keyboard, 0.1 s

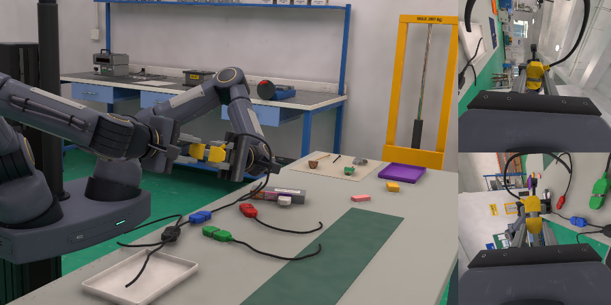R -68 279 1176, 64 26 73, -16 96 -21, 33. L -22 289 1187, -49 -25 -83, 15 -97 20, 33. Camera 480, 1 23 97, 100 -4 0

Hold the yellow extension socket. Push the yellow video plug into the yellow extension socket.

R> d3 x33 L> a3 r1 w1 x33
